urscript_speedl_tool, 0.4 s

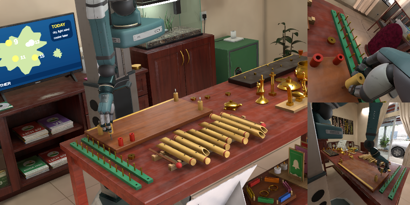R -247 695 1580, 0 100 0, -23 0 -97, 13, tips 14 34 123, 23 63 125, 6 59 125. Base. Camera 1551, -4 36 93, 100 10 0

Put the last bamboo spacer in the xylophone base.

speedl(in_tool([0.002, -0.003, 0.063, 0.01, 0.01, 0.00]), a=5)
rq_move(255)
set_thumb([0.000, 0.000, 0.000])
set_index([0.000, 0.000, 0.000])
set_middle([0.000, 0.000, 0.000])
set_base([0.000, 0.000, 0.000])
